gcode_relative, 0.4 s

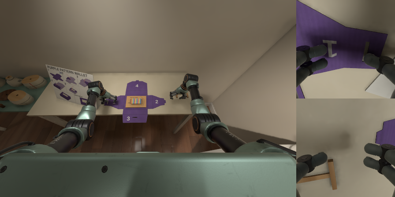R 590 -240 51, 0 19 -98, -1 98 19, 54, tips 0 -36 134, 12 35 135, -12 35 135. L 583 331 16, 11 -10 -99, 0 99 -10, 54, tips 0 36 134, 12 -35 135, -12 -35 135. Base. Head 0 57. Camera 125 0 765, 54 0 -84, 0 -100 0

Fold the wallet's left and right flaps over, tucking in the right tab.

T1 G91 G1 X0.0 Y0.0 Z0.0 A0.0 B0.0 C0.0 S54.2
T2 G91 G1 X0.3 Y0.4 Z-6.0 A0.0 B0.0 C0.0 S53.8
